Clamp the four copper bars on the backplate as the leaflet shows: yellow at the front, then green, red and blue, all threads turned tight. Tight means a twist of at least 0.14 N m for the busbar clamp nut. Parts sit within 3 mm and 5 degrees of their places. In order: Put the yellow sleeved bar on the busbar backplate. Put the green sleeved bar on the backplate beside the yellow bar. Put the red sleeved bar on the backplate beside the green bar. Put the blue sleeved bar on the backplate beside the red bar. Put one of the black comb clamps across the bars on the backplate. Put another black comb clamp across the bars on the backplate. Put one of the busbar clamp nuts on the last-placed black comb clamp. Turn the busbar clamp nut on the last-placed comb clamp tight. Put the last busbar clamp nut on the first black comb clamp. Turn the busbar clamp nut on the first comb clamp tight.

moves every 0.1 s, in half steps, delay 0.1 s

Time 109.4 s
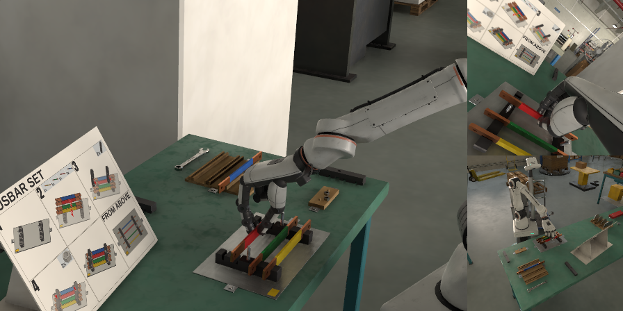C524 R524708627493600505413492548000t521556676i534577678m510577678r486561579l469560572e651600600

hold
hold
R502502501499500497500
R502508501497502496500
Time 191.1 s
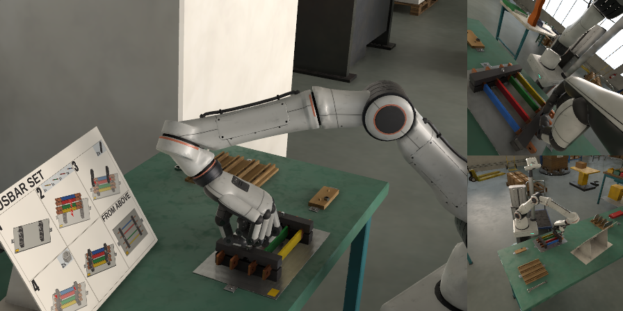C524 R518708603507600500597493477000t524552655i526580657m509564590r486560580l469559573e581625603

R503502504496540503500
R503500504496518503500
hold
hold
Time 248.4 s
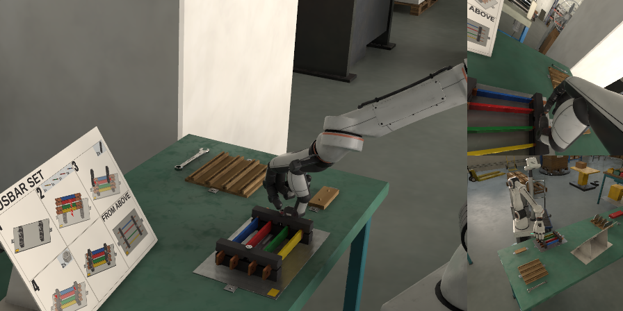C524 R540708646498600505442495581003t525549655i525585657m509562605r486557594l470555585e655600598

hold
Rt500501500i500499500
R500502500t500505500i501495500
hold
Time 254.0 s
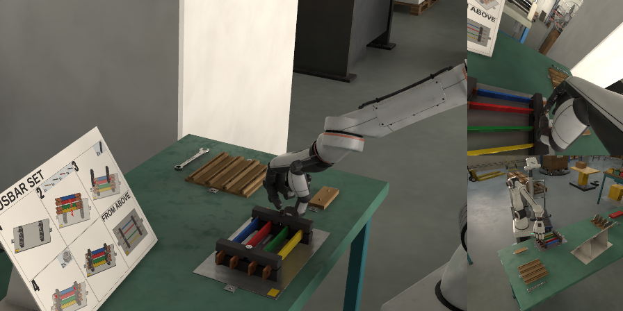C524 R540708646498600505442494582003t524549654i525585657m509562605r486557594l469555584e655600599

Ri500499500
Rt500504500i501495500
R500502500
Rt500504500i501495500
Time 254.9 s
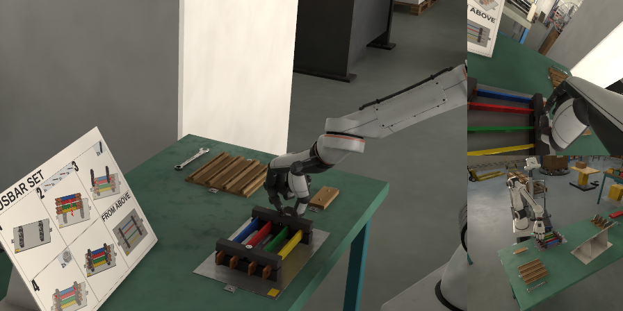C524 R540709646497600505443494582000t524551654i526580656m509562605r486557593l470555584e655600598

R503500499500516500500i501497499m500500495r500500496l501501496
R503502499500532500500m500500496r500500496l500501497
R504502497500552500500i501496498m500500496r500501496l500501497
R502502496500570500500t500504498i500495498m500500496r500501496l500501497
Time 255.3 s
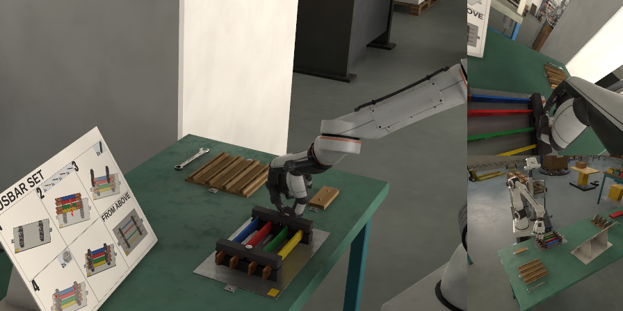C524 R540709646497600505455494589000t525552654i526580657m509562598r486557588l470557579e652600600

R500502496499586497500t500504498m500501496r500501497l500501497
R500502496499594497500t500505498i501494497m500501496r500501497l500501497
R498502495499602497500m500501496r500501497l500501497
R497502496499610497500m500501497r500501497
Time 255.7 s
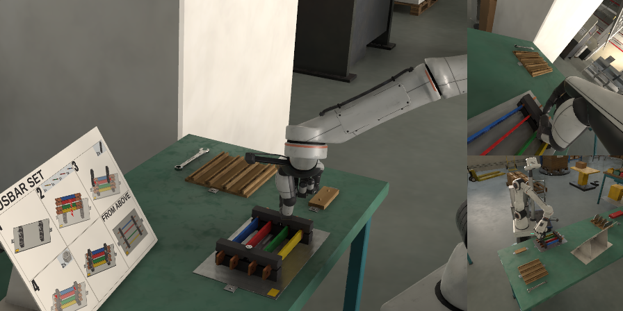C524 R540708645500600506515494599000t524552654i526580657m509562593r486558583l469558575e633600602

R496502498499612497500m500501498r499501497
R496504498498616499500m500501498r499502498
R496504500498616499500l500500499
R496504503496614498500
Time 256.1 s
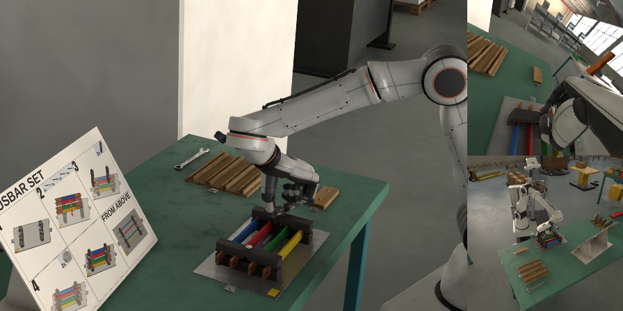C524 R540708644505600504584493553000t524552654i526580657m509564590r486560580l469559573e606608606

R496504503496614500500
R498504504497616501500
R500502504497604501500
R501502503497586501500
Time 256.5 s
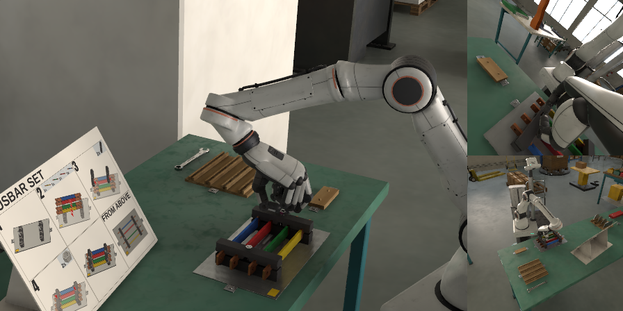C524 R539708643507600498591493459000t524552654i526580656m509564589r485561580l468559572e594616620

R503502504499566502500
R504502502499554502500
R504502502498538504500
R504502500498518504500
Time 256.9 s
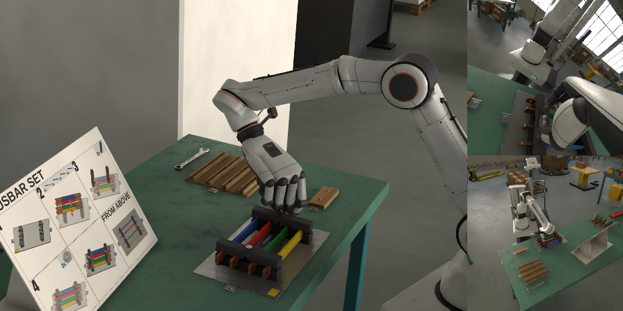C524 R538708643506600496564492424000t524552654i526579656m509564589r485561580l468559572e597616624

hold
hold
R504500500499498502500t501505498i501496498
R504500500499494502500t500502499i500498499
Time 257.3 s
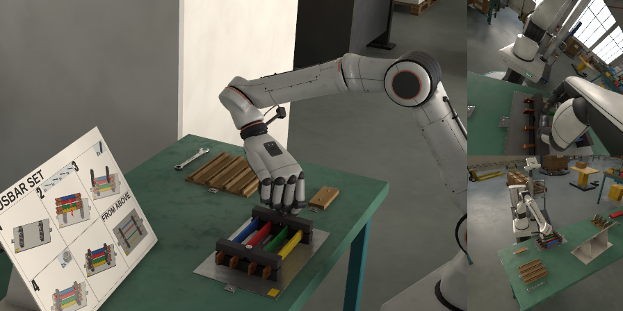C524 R538708643505600495558493419000t524551654i526579656m509564589r485561580l468559572e598615625

R504500500500486500500t500499500i500501500
R504498502500478500500
R504496502500460500500t500498500i500503500
R504496500500440500500t500497500i499504500m500499503r500499502l500499502
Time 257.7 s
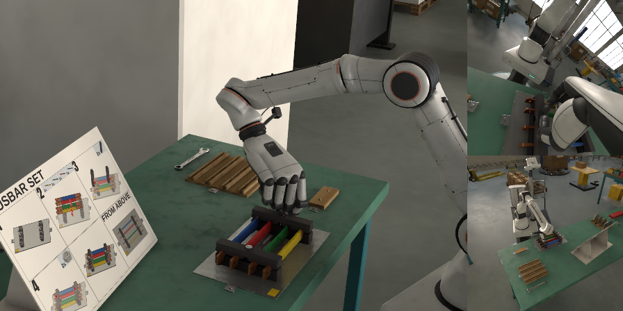C524 R538708643505600495566492425000t524551654i526580656m509564589r485561580l468559572e597616624

R503496499500414500500t500499500i499504500m500498507l501498505
R503498499500394500500m500498510r500497509
R504498497503388499500m499499510r500499506l501498508
R506498496504384497500m499500504r500499504
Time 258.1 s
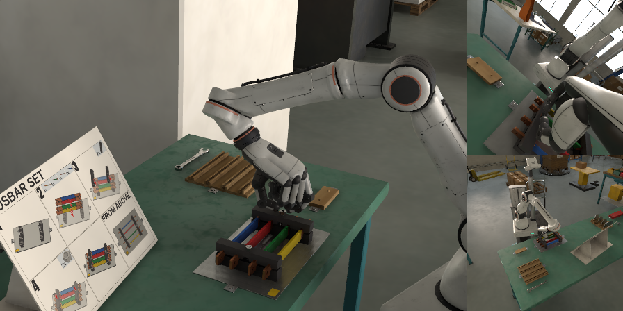C524 R539708644506600497597493477003t524549654i525584656m510562596r486559583l469557576e595615617

R507496499503384499500m500500503r500500503l501499506
R506496501503384499500m500500503r500500503l501500503
R506496501503384499500r500500503l501500502
R504496500502386501500m500500503r500500503
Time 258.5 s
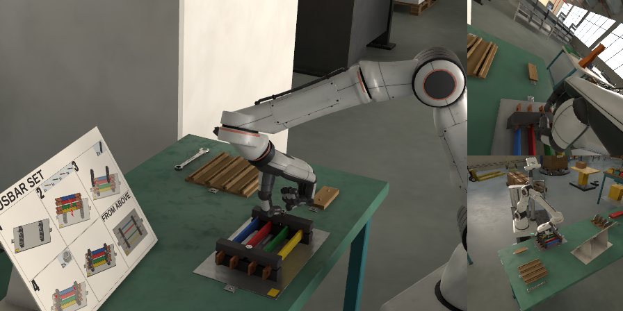C524 R540708644506600503572493569003t524549654i525585656m509561602r486558590l469556584e614605604

R505496503501392503500m500501503
R505496503501398503500r500499502
R503498504501404503500
R503498504501408503500
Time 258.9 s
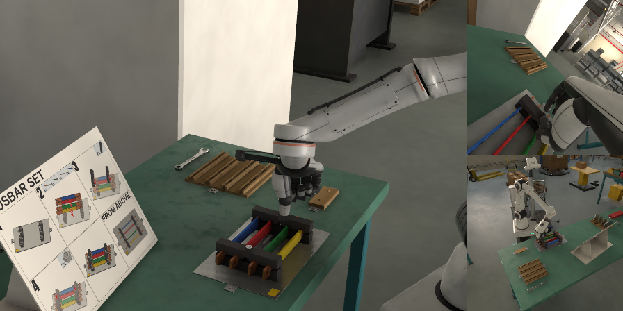C524 R540708645503600505508494600003t524549654i525585656m509562605r486558593l470556584e634600602

R503498504500418504500r500500501
R503498504500432504500
R501498503500458504500
R501498503500484504500
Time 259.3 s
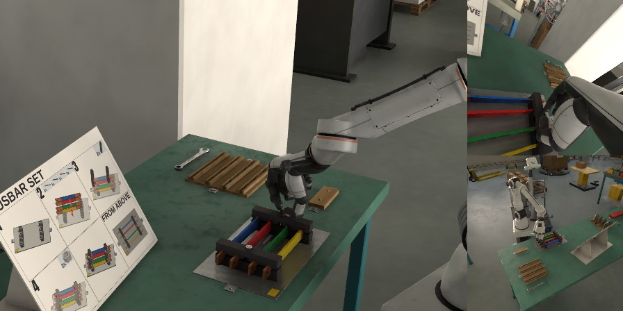C524 R540709646499600505448495585003t524549654i525585656m509562605r486557594l470556584e653600599

hold
R502498501
Ri500499500
R502500501t501504500i501495500
